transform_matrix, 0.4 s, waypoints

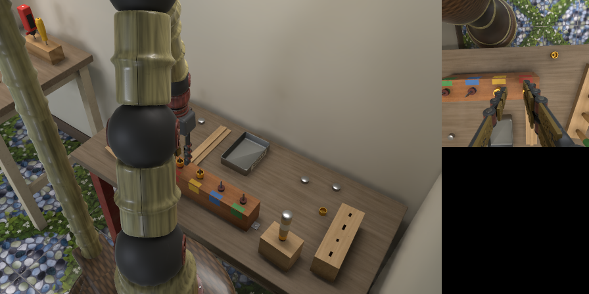R 331 338 975, 0 0 -100, -25 97 0, 33. Camera -124 -368 1871, 46 53 -72, 76 -65 1
matrix: -0.968 -0.249 0.001 0.331 -0.249 0.968 -0.004 0.338 0.000 -0.004 -1.000 0.975; gripper: 0.033

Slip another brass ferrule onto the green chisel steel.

matrix: -0.968 -0.249 -0.004 0.238 -0.249 0.968 -0.002 0.447 0.005 -0.001 -1.000 0.892
